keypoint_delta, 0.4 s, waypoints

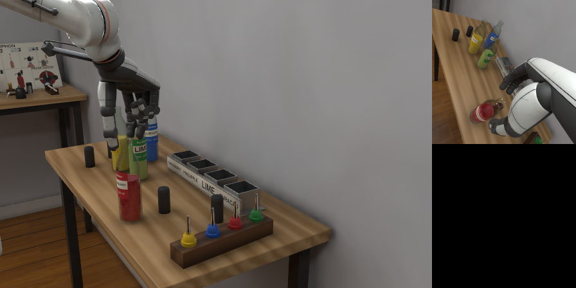R -210 295 1001, -1 100 -1, 32 1 95, 75, tips 22 18 177, 33 114 178, 9 114 178, -14 57 94, -30 55 85. Base. Camera 507, 0 30 95, 100 1 0

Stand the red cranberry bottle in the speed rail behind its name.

R499553500505500511497500488t500506500i500492500m500492500r500500500l500500500 B500500500
